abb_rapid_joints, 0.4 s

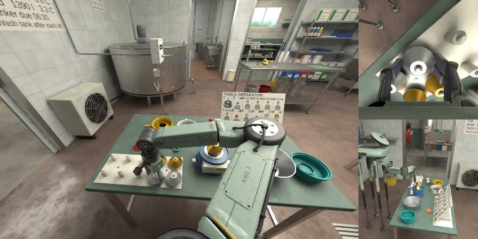R joints 43 104 -94 133 -83 78 -51, 550 139 26, 0 0 -100, 64 77 0, 74. Torso joints 608. Base. Camera 244 5 588, 81 5 -58, 6 -100 0
MoveAbsJ [42.9,103.9,-94.1,132.9,-82.5,77.6,-51.5], vmax, fine, tool0;
g_MoveTo 74.0;
Set_torso [607.8];
Set_base [0.0,0.0,0.0];

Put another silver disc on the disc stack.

MoveAbsJ [44.0,105.7,-89.8,132.4,-78.2,79.6,-52.8], vmax, fine, tool0;
g_MoveTo 68.1;
Set_base [0.0,-0.2,0.0];
